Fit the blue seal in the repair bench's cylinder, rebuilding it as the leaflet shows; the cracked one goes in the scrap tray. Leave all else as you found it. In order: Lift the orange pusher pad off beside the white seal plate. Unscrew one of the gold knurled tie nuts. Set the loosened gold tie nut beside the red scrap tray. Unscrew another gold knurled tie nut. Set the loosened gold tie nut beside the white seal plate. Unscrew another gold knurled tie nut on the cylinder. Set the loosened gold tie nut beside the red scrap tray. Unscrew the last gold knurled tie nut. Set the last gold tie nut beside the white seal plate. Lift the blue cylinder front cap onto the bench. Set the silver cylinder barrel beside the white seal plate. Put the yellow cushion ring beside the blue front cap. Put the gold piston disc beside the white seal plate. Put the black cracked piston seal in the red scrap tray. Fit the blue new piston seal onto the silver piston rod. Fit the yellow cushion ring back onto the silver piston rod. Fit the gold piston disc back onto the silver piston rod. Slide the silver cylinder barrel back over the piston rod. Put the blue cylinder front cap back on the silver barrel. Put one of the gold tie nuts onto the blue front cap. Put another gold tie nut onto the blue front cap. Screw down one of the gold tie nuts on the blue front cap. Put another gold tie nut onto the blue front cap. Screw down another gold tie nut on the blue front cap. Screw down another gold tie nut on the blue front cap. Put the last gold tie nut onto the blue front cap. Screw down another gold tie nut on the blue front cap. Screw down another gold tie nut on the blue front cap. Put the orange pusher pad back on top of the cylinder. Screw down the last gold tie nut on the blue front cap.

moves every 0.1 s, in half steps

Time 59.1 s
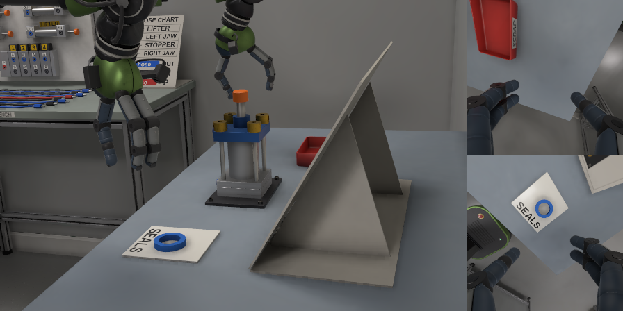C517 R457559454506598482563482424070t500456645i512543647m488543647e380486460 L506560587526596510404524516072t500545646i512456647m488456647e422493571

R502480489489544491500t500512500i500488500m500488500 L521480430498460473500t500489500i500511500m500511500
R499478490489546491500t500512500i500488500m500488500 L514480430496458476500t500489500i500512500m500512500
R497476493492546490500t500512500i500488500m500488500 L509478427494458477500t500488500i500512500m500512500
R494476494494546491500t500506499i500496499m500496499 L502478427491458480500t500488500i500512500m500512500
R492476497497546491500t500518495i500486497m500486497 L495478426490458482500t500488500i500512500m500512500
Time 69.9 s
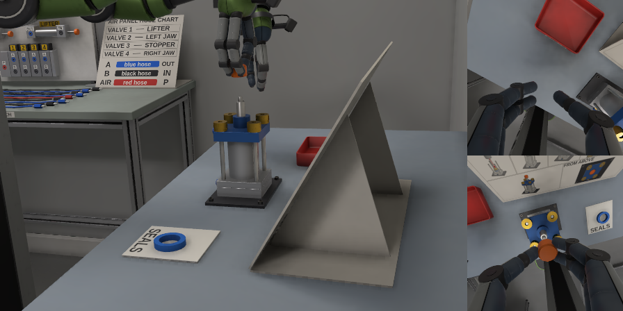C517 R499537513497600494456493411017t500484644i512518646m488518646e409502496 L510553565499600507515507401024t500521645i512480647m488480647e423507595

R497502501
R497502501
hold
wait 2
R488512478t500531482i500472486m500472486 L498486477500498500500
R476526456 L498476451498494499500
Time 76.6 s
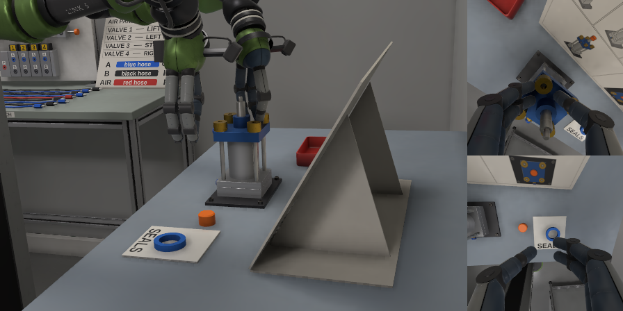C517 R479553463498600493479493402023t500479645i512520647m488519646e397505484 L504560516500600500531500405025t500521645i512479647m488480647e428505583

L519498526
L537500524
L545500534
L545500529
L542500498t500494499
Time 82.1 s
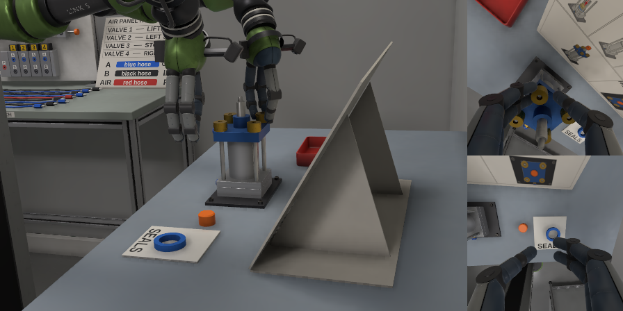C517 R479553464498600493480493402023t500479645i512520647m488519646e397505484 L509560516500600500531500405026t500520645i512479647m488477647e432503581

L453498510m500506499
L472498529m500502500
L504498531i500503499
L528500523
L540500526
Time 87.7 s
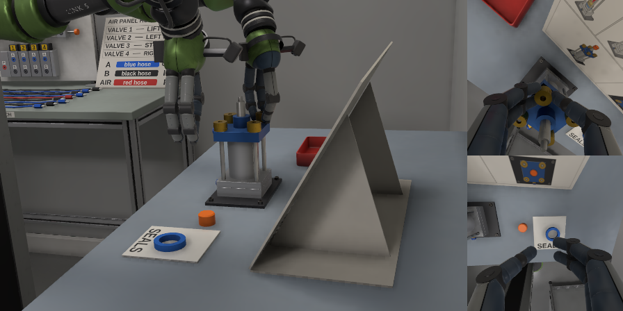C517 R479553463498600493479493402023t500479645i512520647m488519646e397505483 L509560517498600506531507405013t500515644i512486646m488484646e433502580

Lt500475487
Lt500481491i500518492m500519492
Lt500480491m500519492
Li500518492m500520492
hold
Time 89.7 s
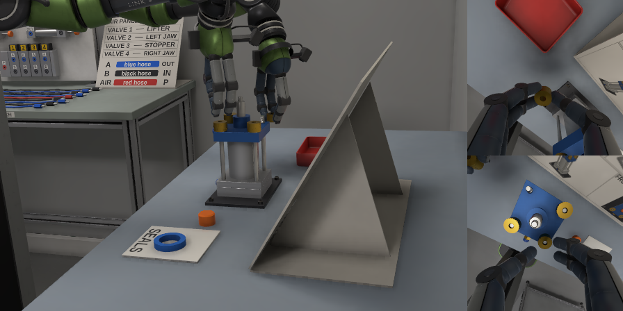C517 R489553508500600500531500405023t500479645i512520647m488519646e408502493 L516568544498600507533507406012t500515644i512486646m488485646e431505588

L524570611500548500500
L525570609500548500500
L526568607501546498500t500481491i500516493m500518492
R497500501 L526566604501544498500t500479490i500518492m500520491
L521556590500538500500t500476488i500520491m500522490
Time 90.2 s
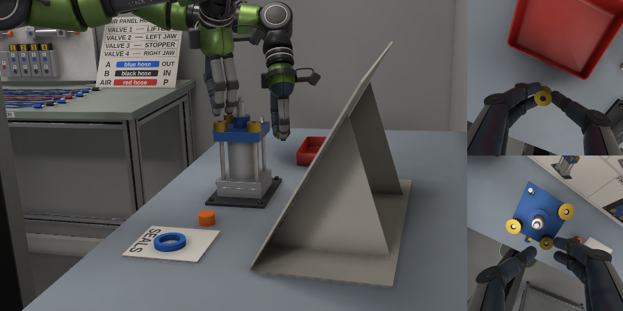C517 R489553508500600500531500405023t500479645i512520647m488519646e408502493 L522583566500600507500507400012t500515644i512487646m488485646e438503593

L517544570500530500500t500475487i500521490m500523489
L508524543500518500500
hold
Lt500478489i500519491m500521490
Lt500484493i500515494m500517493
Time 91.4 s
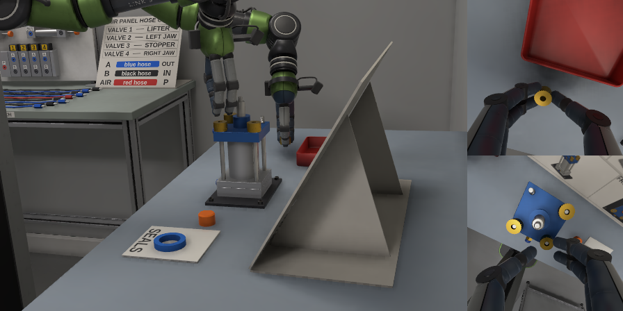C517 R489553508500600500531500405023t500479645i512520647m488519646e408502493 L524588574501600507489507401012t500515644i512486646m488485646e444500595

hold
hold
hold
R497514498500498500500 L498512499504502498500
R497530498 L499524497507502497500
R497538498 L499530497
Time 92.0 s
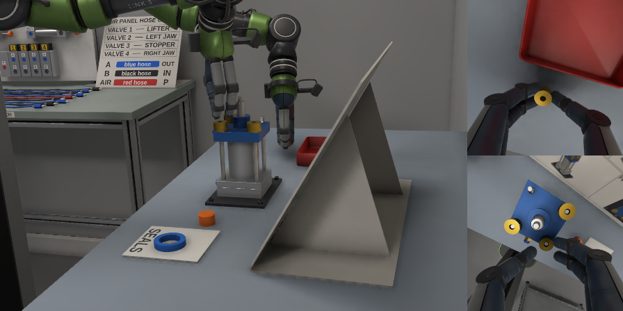C517 R489555508500600500532500405023t500479645i512520647m488519646e408502493 L524590574501600508488508401012t500515644i512486646m488485646e445500595

R500534500 L499526497t500488496i500511496m500513495
R515520510 L497516501t500496499i500504499m500504499
R531510515 Lt500501500i500499500m500499500
R532502499 Lt500502500i500498500m500498500
R520498477 Lt500503500i500497500m500498500
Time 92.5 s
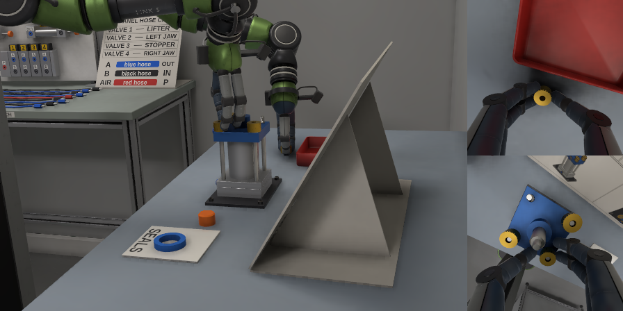C517 R493560509500600500532500405024t500479645i512520647m488521647e412500493 L524593573502600509488510401016t500516644i512484647m488482647e447499594

R492498471 Lt500503500m500499499
R468498479 L496498500i500499499
R454498475 L495478497t500504501
R448500466 L491452496502502501500
R450500485t500505499 L479422489500508500500t500501501
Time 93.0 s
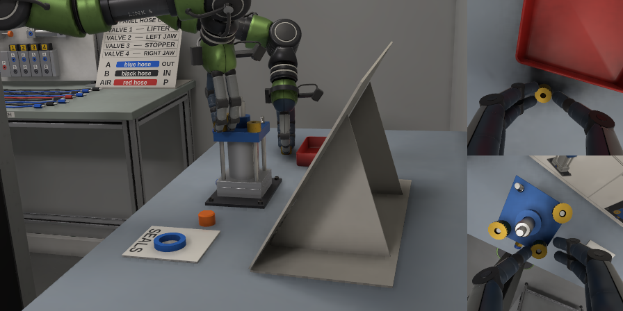C517 R489560505500600500532500405030t500472647i512520647m488520647e407502492 L524591574502600509488509401021t500519644i512482646m488481646e445500595

R459500516t500509499 L467404481500516500500t500504502i500498501m500499501
R490500538t500507499 L455392474500522500500t500500501i500501500m500501500
R525498542t500502500 L451384473499524502500t500501501i500498501m500499501
R552498531t500499500 L449384472498526503500m500499500
R560498517 L452388474496524502500
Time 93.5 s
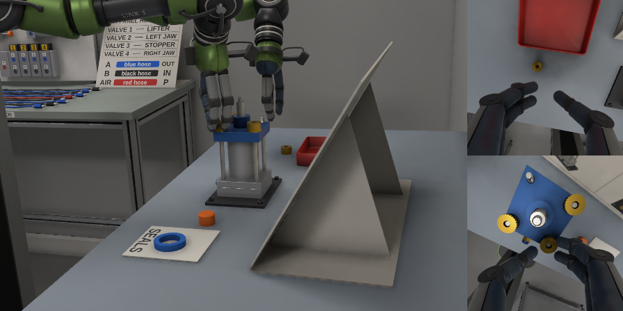C517 R488560509500600500531500405024t500480645i512523647m488520647e407502493 L515568568503600508474509404024t500521645i512481646m488481647e433504594

R545498493i500496499 L459404478498522503500
R523498472t500499500 L466424483499516502500
R489498469 L477452488499510502500
R465498477 L485476493
R452498474
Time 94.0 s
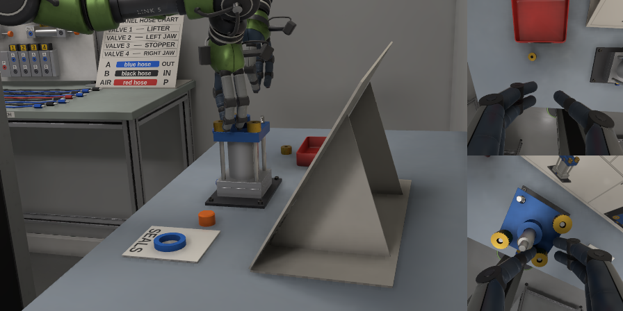C517 R493560506500600500532500405026t500477646i512520646m488520647e411501492 L510554565503600507464507407024t500521646i512480647m488480646e429506594

R451500466
R452500486t500506499
R462500518t500508498
R491500540t500507498
R527498543t500501500
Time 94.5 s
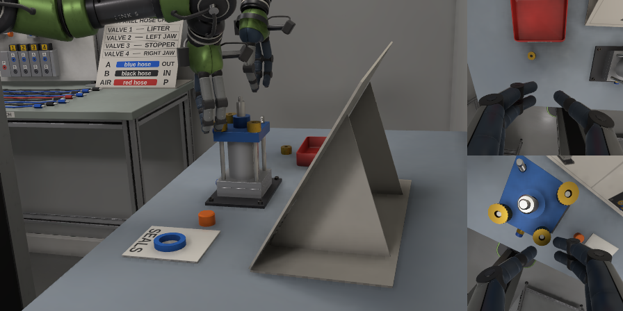C517 R484560506500600500532500405023t500480645i512520646m488520647e403504492 L509554565503600507463507407024t500521646i512480647m488480646e429505594

R552498531
R557498518
R543498492t500499500
R523496472i500499500
R492498469
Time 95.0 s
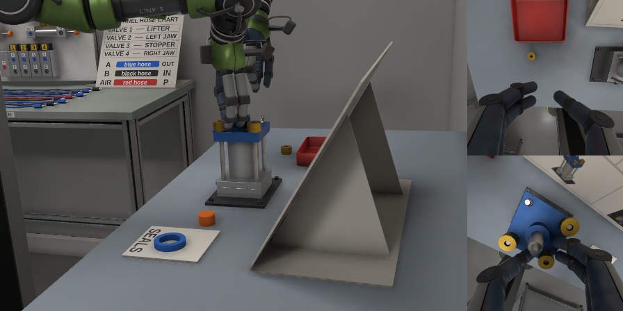C517 R494560508500600500532500405024t500479645i512520646m488521647e413500493 L509554565503600507463507407024t500521646i512480647m488480646e429505594

R466498478
R452498474
R448500466
R450500485t500505499
R461500516t500508498
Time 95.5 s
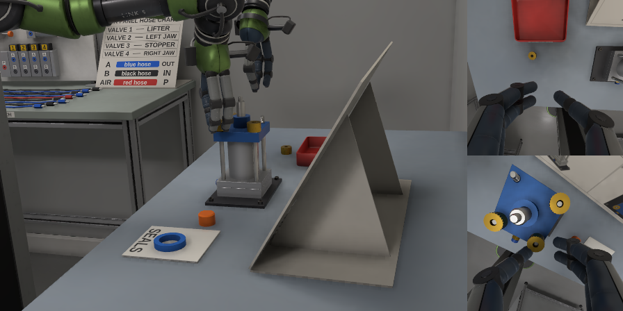C517 R486560503500600500532500405028t500475646i512520647m488520647e405503491 L509554565503600506463507407024t500521646i512480647m488480646e429505594

R493500541t500506499
R527500543t500501500
R550498532
R557498518
R543498492t500499500i500496499
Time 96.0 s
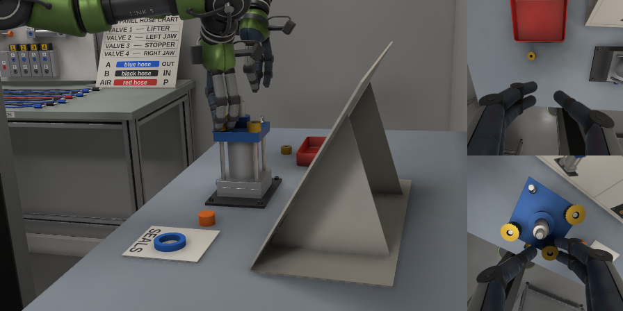C517 R490560509499600500531500405025t500480645i512522647m488521647e410501493 L509554565503600507463507407024t500521646i512480647m488480646e429505594

R523498472
R490498467
R466498476
R452498474
R450500468
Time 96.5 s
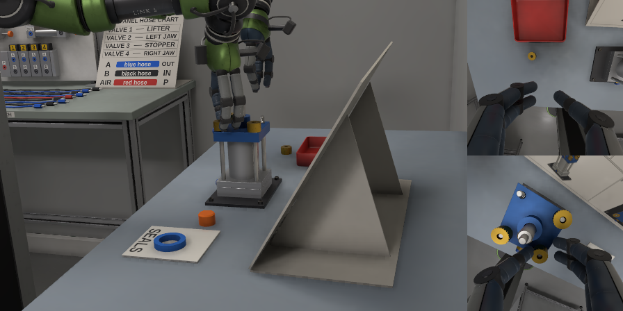C517 R491560506500600500532500405029t500474646i512520647m488520647e409502492 L509554565503600506463507407024t500521646i512480647m488480646e429505594

R452500486t500506499
R463500517t500508498
R491500540t500507499
R525498542t500501500
R549498531
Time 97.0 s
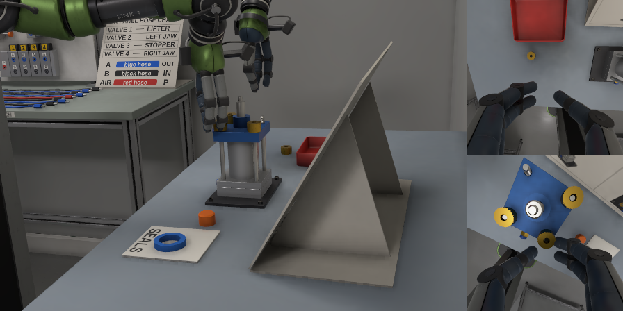C517 R486560508500600500531500405023t500481645i512522647m488520647e405503493 L509554565503600507463507407024t500521646i512480647m488480646e429505594

R557496518
R543498492t500499500
R523498472i500499500
R492498469
R466498478
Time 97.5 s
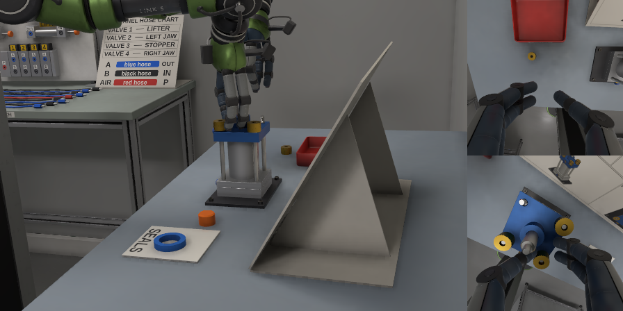C517 R494560507500600500532500405024t500479645i512520647m488520647e413500492 L509554565503600507463507407024t500521646i512480647m488480646e429505594

R454498475
R448500466
R450500485
R461500516t500508498
R493500541t500506499
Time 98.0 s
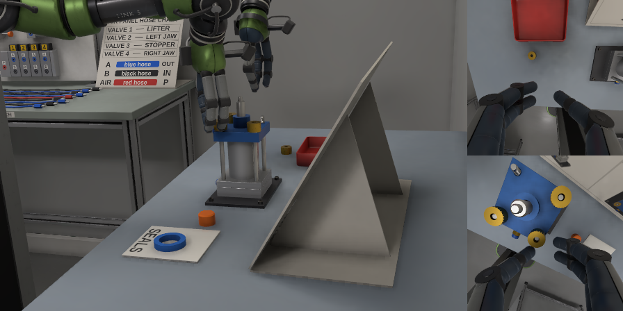C517 R485560504500600500532500405025t500478645i512520647m488520647e404504492 L509554565503600506463507407024t500521646i512480647m488480646e429505594

R523500541t500501500
R533500523
R524498503
R510498495i500496499
hold
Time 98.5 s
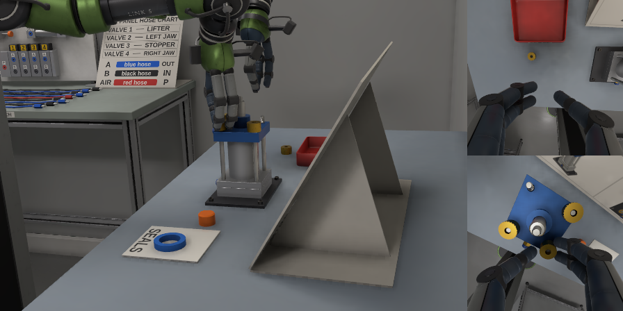C517 R489560508500600500532500405024t500479645i512521647m488520647e408502493 L510554565503600507463507407024t500521646i512480647m488480646e429505594

hold
hold
R497498498
hold
hold
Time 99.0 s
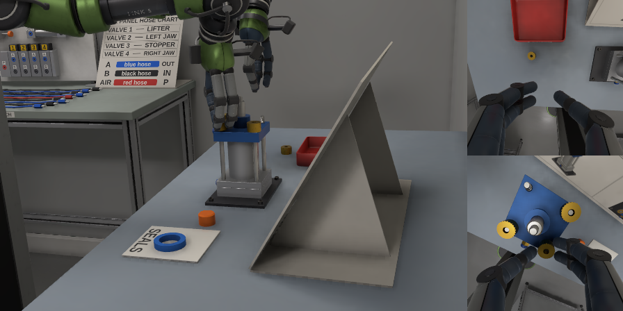C517 R489560508500600500532500405023t500479645i512520647m488520647e408502493 L509554565503600507463507407024t500521646i512480647m488480646e429505594

hold
R507498504
R524498515
R532498509
R528500487
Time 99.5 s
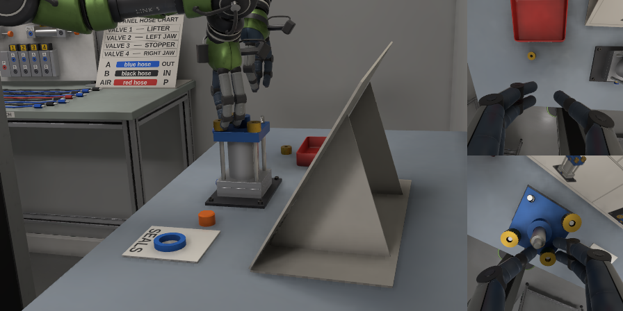C517 R493559509500600500532500405024t500479645i512520647m488521647e411501493 L509554565503600507463507407024t500521646i512480647m488480646e429505594

R506500473
R478498474
R457498477
R450498468
R448500474
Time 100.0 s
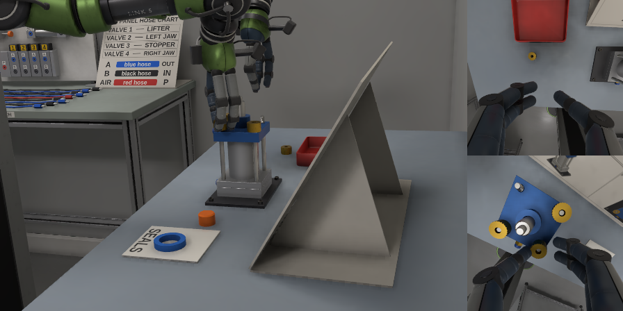C517 R489559504500600500532500405030t500472647i512520647m488520647e408502492 L509554566503600506463507407024t500521646i512480647m488480646e429505594

R452500500t500508498
R476500530t500508498
R510500544t500503499
R542498539t500499500
R556498527
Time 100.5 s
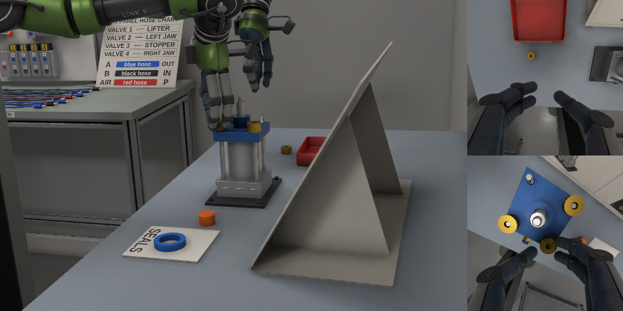C517 R488560509500600500531500405025t500480645i512523647m488520647e406503493 L509554565503600507463507407024t500521646i512480647m488480646e429505594

R551498506
R535498479
R506498468m500496499
R477498473
R457498477
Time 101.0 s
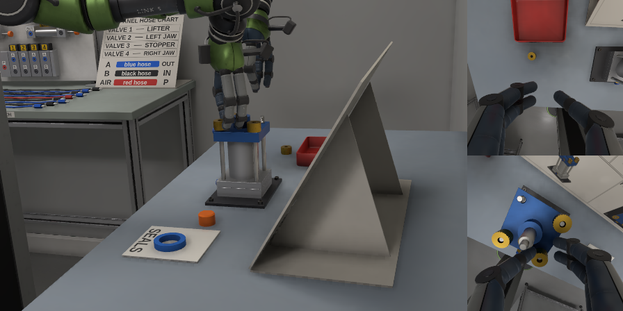C517 R493559506500600500532500405026t500477646i512520647m488520646e412500492 L509554565503600507463507407024t500521646i512480647m488480646e429505594

R452498467
R451500473t500504500m500501500
R454500501t500508499
R476500530t500509498
R508500543t500504499
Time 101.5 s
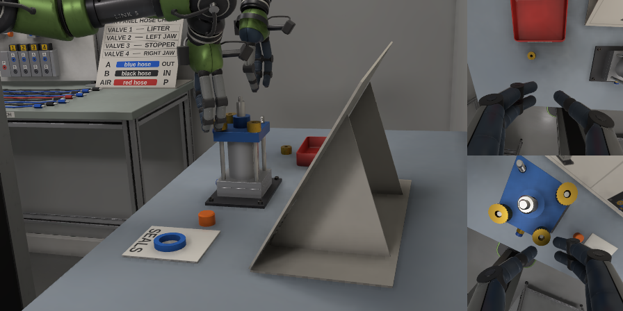C517 R484559505500600500532500405023t500480645i512520647m488520646e403504492 L509554565503600507463507407024t500521646i512480647m488480646e429505594

R539498539t500499500
R556498527m500499500
R552498507
R535498479
R506498468
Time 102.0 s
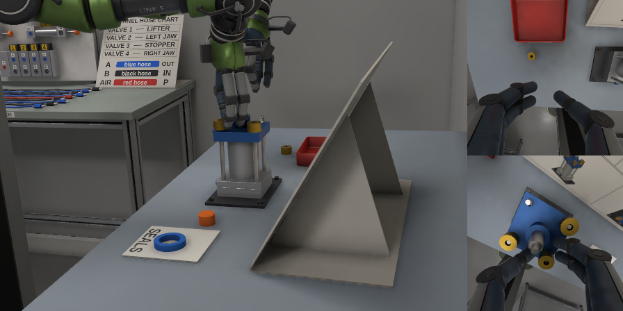C517 R494560509500600500532500405024t500479645i512520647m488521647e413500493 L509554565503600507463507407024t500521646i512480647m488480646e429505594

R477498473
R459498476
R452498467
R451500473t500504499
R453500503t500508498
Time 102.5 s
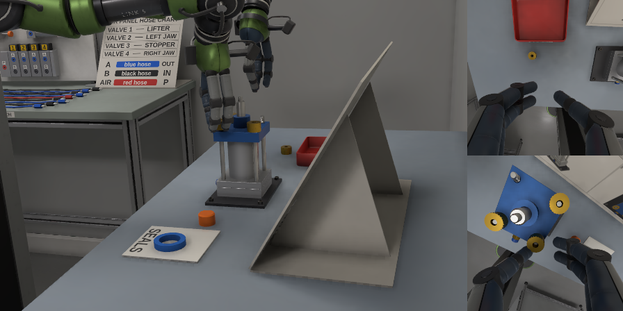C517 R487559503500600500532500405028t500475646i512520647m488520647e406503491 L509554565503600506463507407024t500521646i512480647m488480646e429505594

R476500530t500509498
R510500544t500503499
R540498538t500500501
R556498527t500498501
R551498506
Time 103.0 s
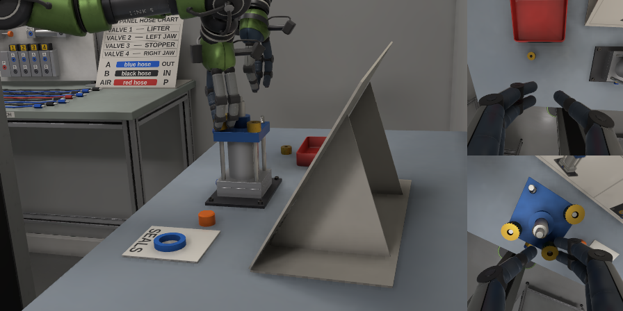C517 R491559510499600500531500405025t500479646i512521647m488523647e409502493 L509554565503600507463507407024t500521646i512480647m488480646e429505594

R535498479m500499500
R506498468m500496499
R477498473m500498500
R457498477m500499500
R452498467
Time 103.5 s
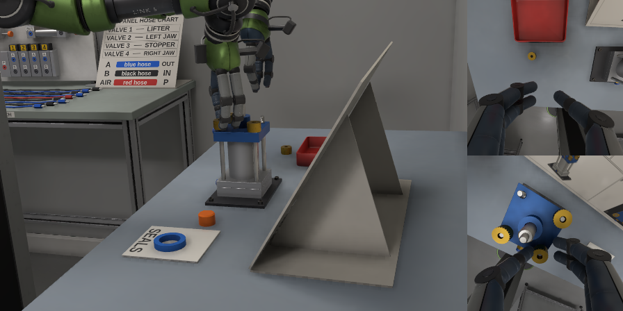C517 R491559506500600500532500405028t500474647i512520647m488520647e410501492 L509554565503600506463507407024t500521646i512480647m488480646e429505594

R451500473t500504499
R456500502t500508498
R478500531t500507498
R510500544t500502499
R539498539t500499500
